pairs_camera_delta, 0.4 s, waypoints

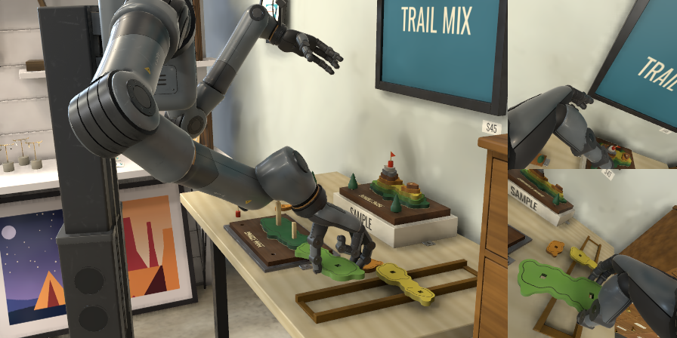R 157 174 1109, 4 96 29, 97 -11 23, 60, tips 16 7 124, 27 81 125, 6 84 124, -13 41 57. L 193 -302 1651, 53 68 -50, -72 5 -70, 96, tips 17 13 122, 29 -106 123, 6 -107 125, -18 -107 121. Base. Camera 566, -3 -96 -27

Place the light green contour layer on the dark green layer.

R: position x=-20 y=-53 z=+56 rotation rx=-1.4 ry=-30.9 rz=-8.4 grip=-14 thumb thumb_x=+3 thumb_y=+29 thumb_z=-4 index index_x=-1 index_y=-17 index_z=-2 middle middle_x=+0 middle_y=-12 middle_z=-2 ring ring_x=+0 ring_y=+0 ring_z=+0 | L: position x=+1 y=+0 z=+0 | base forward=+0 left=+0 turn_left=+0.0
